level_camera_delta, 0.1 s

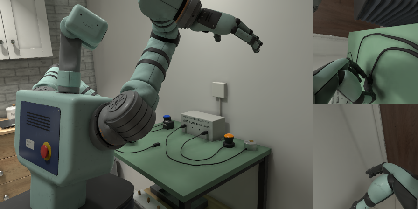R 176 -10 543, 58 51 63, 63 21 -75, 81, tips 13 -10 103, 18 89 104, 3 90 105. L -143 419 1088, 48 84 26, -48 0 87, 9, tips 14 -24 91, 14 -55 92, 6 -37 62. Base. Camera 424, -1 22 98, 100 6 0

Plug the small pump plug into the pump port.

R500500499500500500500 L500502500500500500496t500499500i500505500m500500499 B500500500
